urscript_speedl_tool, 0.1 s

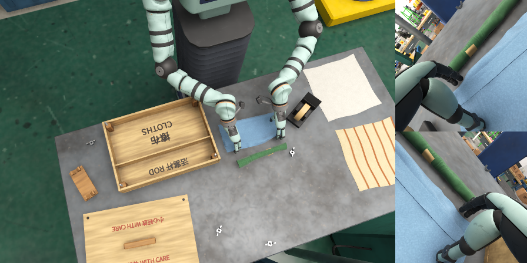R 165 1226 355, 2 100 -5, 34 -5 -94, 73, tips 13 -3 104, 18 82 105, 3 82 105. L 348 1226 413, 1 100 -5, -27 5 96, 72, tips 12 3 105, 18 -82 106, 4 -82 105. Base. Camera 2091, 1 95 31, 100 -1 0

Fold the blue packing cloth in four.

speedl(in_tool([-0.001, -0.015, 0.000, 0.03, 0.03, 0.00]), a=5) # right
rq_move(32) # right
set_thumb([-0.005, 0.013, -0.006]) # right
set_index([0.000, 0.000, 0.000]) # right
set_middle([0.000, 0.000, 0.000]) # right
speedl(in_tool([0.000, 0.014, -0.001, -0.04, 0.00, 0.00]), a=5) # left
rq_move(31) # left
set_thumb([0.000, 0.000, 0.000]) # left
set_index([0.000, 0.000, 0.000]) # left
set_middle([0.000, 0.000, 0.000]) # left
set_base([0.000, 0.000, 0.00])
